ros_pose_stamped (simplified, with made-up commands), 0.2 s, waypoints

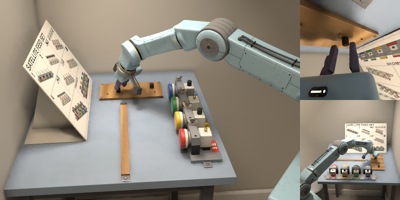R 849 12 42, 48 -3 -88, 7 100 0, 28. Base. Camera -3 929 692, 53 -69 -49, -80 -61 -1
pose: {position: {x: 0.8492, y: 0.0117, z: 0.0424}, orientation: {x: 0.034, y: 0.968, z: -0.009, w: 0.249}}
gripper: {position: 0.0279}
base: {forward: 0.0000, left: 0.0000, turn_left: 0.000}

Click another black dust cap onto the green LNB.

pose: {position: {x: 0.8551, y: 0.0096, z: 0.0298}, orientation: {x: 0.035, y: 0.968, z: -0.009, w: 0.249}}
